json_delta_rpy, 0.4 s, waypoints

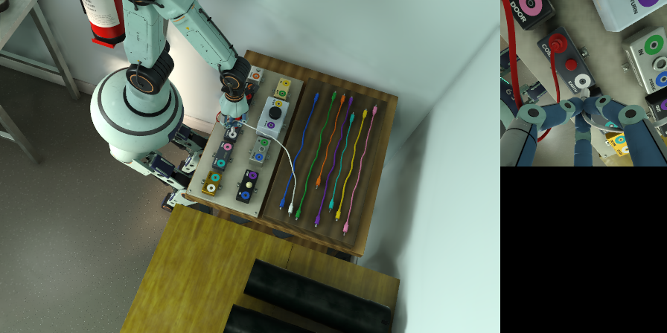R 255 -30 896, 3 -5 -100, 49 -87 6, 1, tips 0 -9 146, 7 4 146, -7 3 146. Base. Camera 456 -778 2196, -7 43 -90, 95 31 8

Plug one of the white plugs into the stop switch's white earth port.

{"arm": {"position": {"x": 2.7, "y": -2.5, "z": -4.8}, "rotation": {"roll": -0.1, "pitch": -0.1, "yaw": 0.0}, "grip": 0.00, "thumb": {"thumb_x": 0.0, "thumb_y": 6.8, "thumb_z": -3.3}, "index": {"index_x": -10.1, "index_y": -5.3, "index_z": -6.1}, "middle": {"middle_x": 11.0, "middle_y": -5.2, "middle_z": -6.2}}, "base": {"forward": -0.2, "left": 0.0, "turn_left": 0.0}}
